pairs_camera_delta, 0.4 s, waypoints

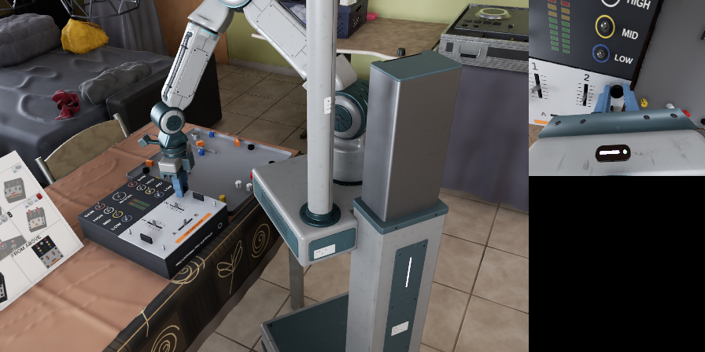R -227 38 1315, 6 82 56, 26 -56 79, 22. Base. Camera 842, -6 -83 -56

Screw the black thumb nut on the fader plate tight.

position x=+1 y=+0 z=+0 rotation rx=+1.0 ry=+19.6 rz=+13.5 grip=-21 | base forward=+0 left=+0 turn_left=+0.0
